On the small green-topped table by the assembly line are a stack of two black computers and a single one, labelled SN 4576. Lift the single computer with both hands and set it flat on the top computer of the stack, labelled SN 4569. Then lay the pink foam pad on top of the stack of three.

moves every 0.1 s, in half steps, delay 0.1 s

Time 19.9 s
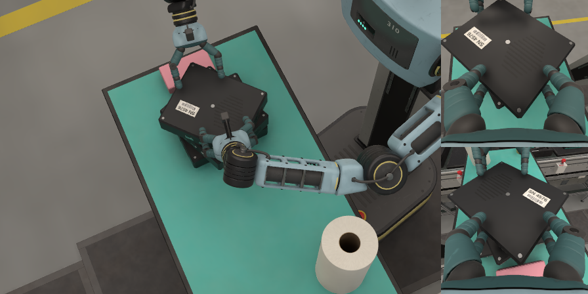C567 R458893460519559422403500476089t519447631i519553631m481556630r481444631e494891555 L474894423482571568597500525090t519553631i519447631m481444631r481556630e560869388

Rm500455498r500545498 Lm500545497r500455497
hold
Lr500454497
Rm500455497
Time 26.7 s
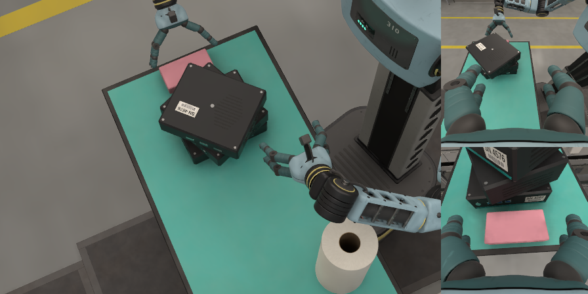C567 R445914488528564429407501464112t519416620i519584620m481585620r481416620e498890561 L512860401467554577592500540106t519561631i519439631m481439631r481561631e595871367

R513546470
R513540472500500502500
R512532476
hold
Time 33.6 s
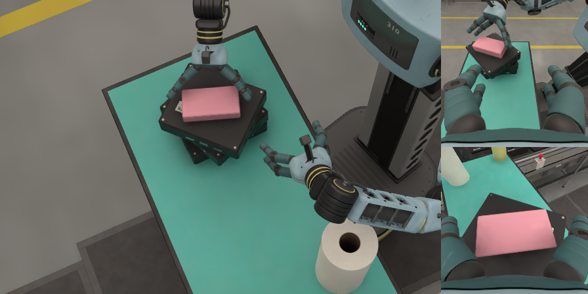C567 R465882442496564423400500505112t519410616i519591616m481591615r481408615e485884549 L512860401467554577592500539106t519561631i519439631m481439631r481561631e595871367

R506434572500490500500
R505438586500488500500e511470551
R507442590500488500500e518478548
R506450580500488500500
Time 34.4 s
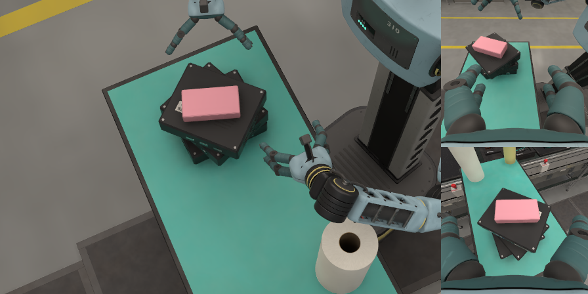C567 R466866463503564423400500496112t519410616i519591616m481591615r481408615e488878560 L512860401467554577592500540106t519561631i519439631m481439631r481561631e595871367

hold
hold
hold
hold
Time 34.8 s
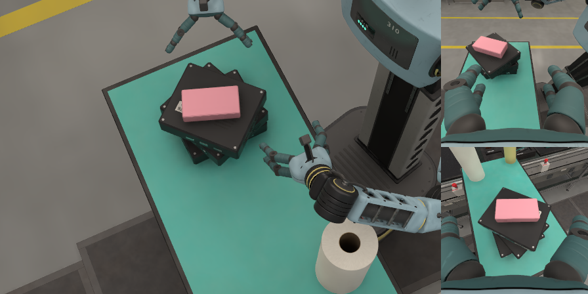C567 R466866463504564423400500495112t519410616i519591616m481591615r481408615e488878561 L512860401467554577592500539106t519561631i519439631m481439631r481561631e595871367

hold
hold
hold
hold
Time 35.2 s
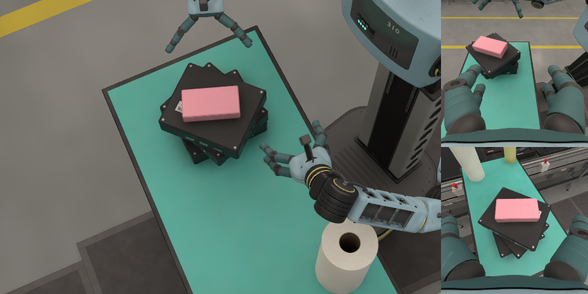C567 R466866463504564423400500495112t519410616i519591616m481591615r481408615e488878561 L512860401467554577592500539106t519561631i519439631m481439631r481561631e595871367

done
